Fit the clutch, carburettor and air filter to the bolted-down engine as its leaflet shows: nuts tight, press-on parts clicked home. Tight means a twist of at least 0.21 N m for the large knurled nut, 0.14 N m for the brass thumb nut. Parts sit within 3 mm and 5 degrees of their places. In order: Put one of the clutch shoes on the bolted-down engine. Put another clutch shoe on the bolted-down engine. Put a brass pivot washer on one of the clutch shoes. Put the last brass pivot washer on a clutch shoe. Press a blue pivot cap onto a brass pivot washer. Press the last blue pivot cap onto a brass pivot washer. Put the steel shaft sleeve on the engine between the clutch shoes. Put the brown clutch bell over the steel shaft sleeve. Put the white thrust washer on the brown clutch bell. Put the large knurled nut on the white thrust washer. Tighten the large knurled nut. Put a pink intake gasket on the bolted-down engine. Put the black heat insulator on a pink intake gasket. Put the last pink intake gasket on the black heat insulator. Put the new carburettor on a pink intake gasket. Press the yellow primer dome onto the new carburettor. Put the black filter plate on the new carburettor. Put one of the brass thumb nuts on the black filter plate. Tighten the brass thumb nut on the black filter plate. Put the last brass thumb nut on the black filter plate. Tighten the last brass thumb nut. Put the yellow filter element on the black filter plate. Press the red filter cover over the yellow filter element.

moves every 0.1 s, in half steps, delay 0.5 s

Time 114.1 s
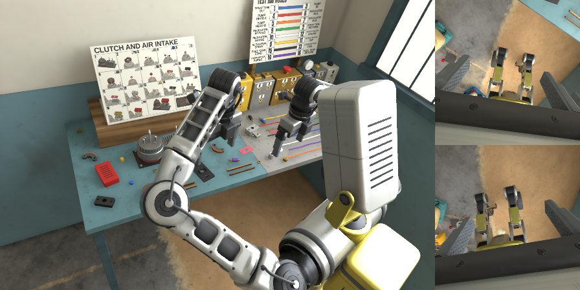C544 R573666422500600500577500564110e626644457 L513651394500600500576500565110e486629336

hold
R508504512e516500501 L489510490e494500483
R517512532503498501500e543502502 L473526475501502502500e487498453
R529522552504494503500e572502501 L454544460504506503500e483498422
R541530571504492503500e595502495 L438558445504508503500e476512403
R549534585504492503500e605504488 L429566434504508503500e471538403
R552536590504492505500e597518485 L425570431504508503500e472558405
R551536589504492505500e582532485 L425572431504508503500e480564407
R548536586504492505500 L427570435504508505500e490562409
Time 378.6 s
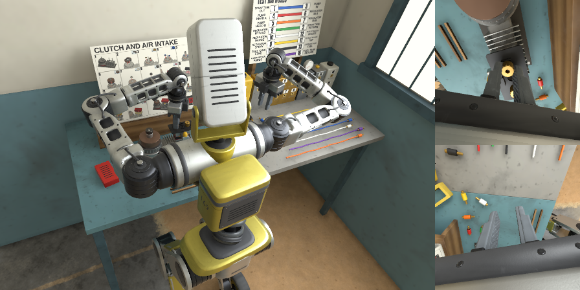C544 R568687504500600500569500428027e626661473 L480704483500600500519500598018e422660442

L499500503500612500500
L499500503500612500500
L499500503500606500514
L499500503500566500508
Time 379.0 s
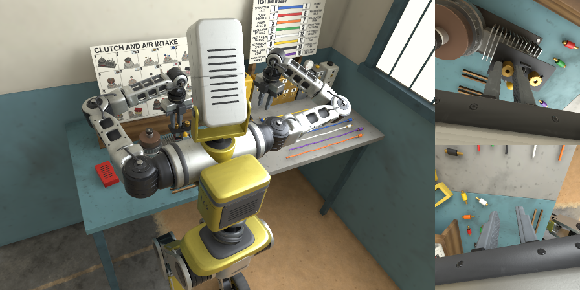C544 R568687504500600500569500428027e626661473 L480704483500600500587500549018e422661442

L500500500500516500500
L502500499500456500500
L500500500500408500500
L500500500500390500500
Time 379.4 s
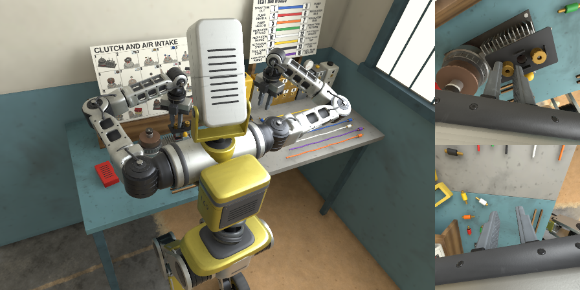C544 R568687504500600500569500428027e626661473 L480704483500600500597500477018e422662442

L500500500500386500500
L500500500500386500500
L500500500500386500500
L500500500500386500500
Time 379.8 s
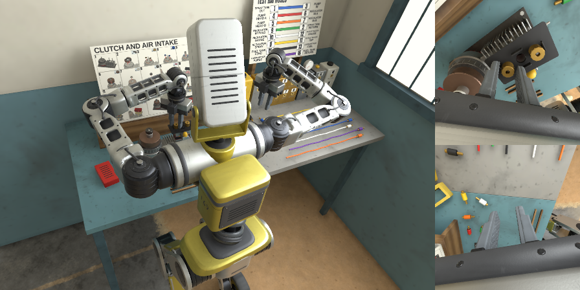C544 R568687504500600500569500428027e626661473 L480704484500600500596500472026e422662442

L500500500500386500500
L500500500501388502500
L500500500501388502500
L500500500502386499500
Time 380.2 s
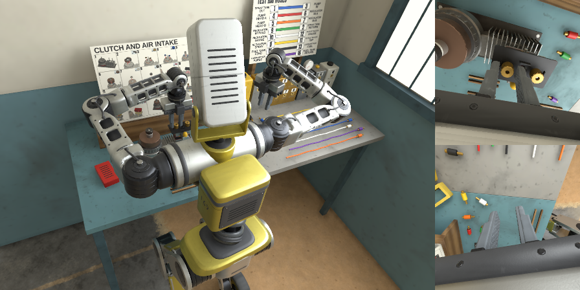C544 R568687504500600500569500428027e626661473 L480704484500600500589500545026e422661442

L500500500502386499500
L500500500500386500500
L502500499500386500500
L500500500500386500500
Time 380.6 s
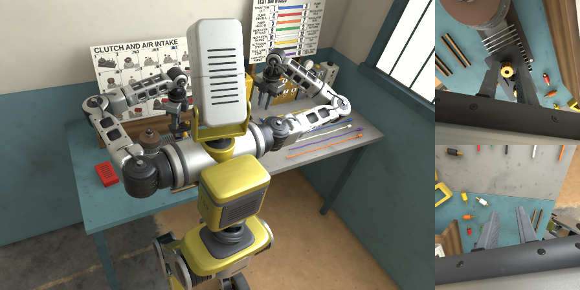C544 R568687504500600500569500428027e626661473 L480704484499600500514500599026e422660442

L500500500500388500500
L500500500502388499500
L500500500502386499500
L500500500500386500500
